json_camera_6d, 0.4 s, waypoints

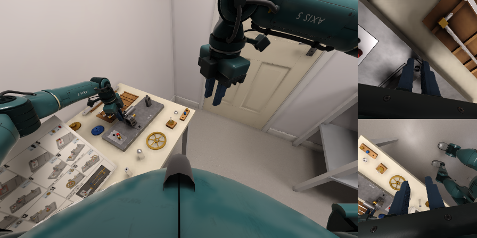R 94 -61 377, -1 65 76, 47 67 -57, 28. L -310 -10 729, 8 64 77, -5 -77 64, 14. Base. Head 0 50. Camera 593, 0 -64 -77
{"right": {"position": [0.094, -0.061, 0.377], "rotation": [0.883, -0.354, 0.308, 0.469, 0.674, -0.571], "gripper": 0.028}, "left": {"position": [-0.310, -0.010, 0.729], "rotation": [-0.995, 0.093, 0.028, -0.054, -0.766, 0.640], "gripper": 0.014}, "base": [0.000, 0.000, 0.000], "head": [0.001, 0.874]}

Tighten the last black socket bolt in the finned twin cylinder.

{"right": {"position": [0.093, -0.061, 0.377], "rotation": [0.883, -0.353, 0.309, 0.469, 0.673, -0.572], "gripper": 0.028}, "left": {"position": [-0.309, -0.011, 0.730], "rotation": [-0.952, -0.176, 0.251, 0.297, -0.729, 0.616], "gripper": 0.000}, "base": [0.000, 0.000, 0.000], "head": [0.002, 0.874]}
